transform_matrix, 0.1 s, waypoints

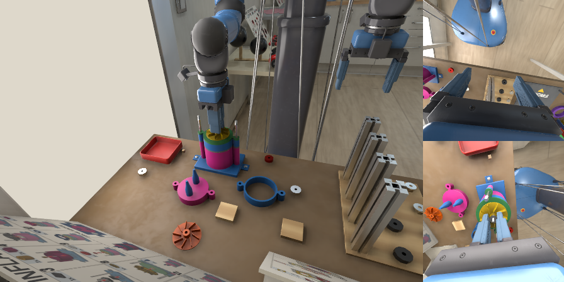R 368 -167 137, 0 0 -100, -100 1 0, 17. L 212 171 213, 0 0 -100, 0 100 0, 94. Base. Camera 830 22 462, -73 -33 -60, -36 93 -8
right matrix: -0.009 -1.000 0.000 0.368 -1.000 0.009 0.003 -0.167 -0.003 0.000 -1.000 0.137; gripper: 0.017
left matrix: -1.000 0.000 0.000 0.212 0.000 1.000 0.000 0.171 0.000 0.000 -1.000 0.213; gripper: 0.094
base: 0.000 0.000 0.000

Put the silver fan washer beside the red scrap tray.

right matrix: -0.009 -1.000 -0.003 0.368 -1.000 0.009 0.001 -0.167 -0.001 0.003 -1.000 0.152; gripper: 0.013
left matrix: -1.000 0.000 0.000 0.213 0.000 1.000 0.000 0.171 0.000 0.000 -1.000 0.213
base: 0.000 0.000 -0.001
